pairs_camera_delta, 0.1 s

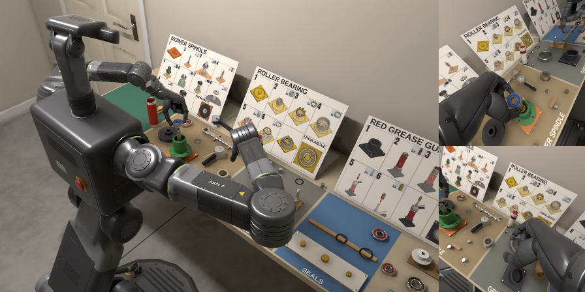R 59 27 1273, -28 60 75, 53 -56 64, 19, tips 15 23 124, 15 71 125, 6 43 74, -10 40 66, -22 39 60. L -157 -94 1459, 12 92 38, -95 22 -24, 22, tips 14 -21 124, 15 -70 125, 7 -45 63, -10 -43 56, -22 -42 51. Base. Camera 1054, 0 -76 -65

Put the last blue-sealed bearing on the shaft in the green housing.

R: grip=-1 thumb thumb_x=+0 thumb_y=+0 thumb_z=+0 index index_x=+0 index_y=+0 index_z=+0 middle middle_x=+0 middle_y=+0 middle_z=+0 ring ring_x=+0 ring_y=+0 ring_z=+0 little little_x=+0 little_y=+0 little_z=+0 | L: position x=+1 y=+8 z=-2 rotation rx=-0.2 ry=+0.0 rz=+0.0 grip=-15 thumb thumb_x=+2 thumb_y=-15 thumb_z=-3 index index_x=+2 index_y=+14 index_z=-3 middle middle_x=+0 middle_y=+0 middle_z=+0 ring ring_x=+0 ring_y=+1 ring_z=+1 little little_x=+1 little_y=+0 little_z=+1 | base forward=+0 left=+0 turn_left=+0.0
